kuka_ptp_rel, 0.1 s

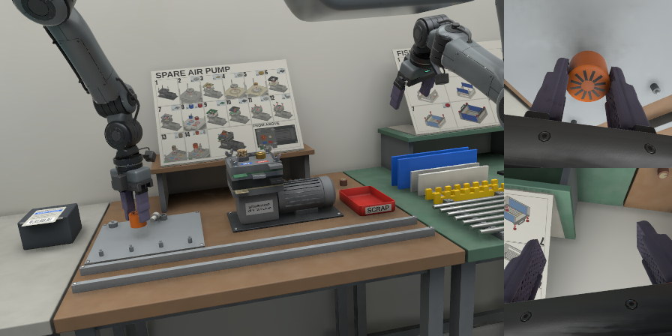R joints -19 1 5 138 -3 -82 -14, 416 -288 1135, 60 -8 -79, -17 96 -23, 94. L joints 73 67 -123 90 -41 -6 -111, 359 480 922, 0 0 -100, -68 -73 0, 39. Torso joints 640. Base. Camera -669 340 1268, 96 -15 -24, -17 -98 -9

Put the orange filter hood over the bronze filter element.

L: PTP_REL {A1 1.94, A2 1.15, A3 1.02, A4 3.68, A5 -3.10, A6 -1.43, A7 1.89}
L: GRIP(29.4)
